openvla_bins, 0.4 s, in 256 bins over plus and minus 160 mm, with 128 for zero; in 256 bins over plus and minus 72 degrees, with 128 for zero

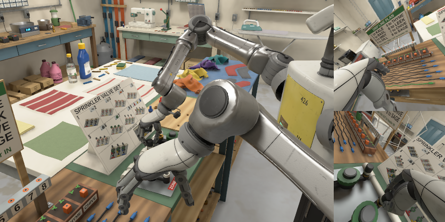R -73 131 1140, -1 89 46, -99 5 -11, 19, tips 16 32 134, 26 68 136, 7 68 135, -11 43 69. L -17 171 517, 0 89 46, 100 -1 3, 104, tips 9 10 133, 25 -112 135, 7 -113 135, -11 -113 131. Base. Camera 1567, 1 -89 -46

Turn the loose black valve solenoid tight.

128 128 128 127 191 159 8 129 136 124 128 125 127 127 125 127 128 128 125 128 128 128 128 128 128 255 128 128 128 128 128 128 128 128 128 128 128 128 128 128 128
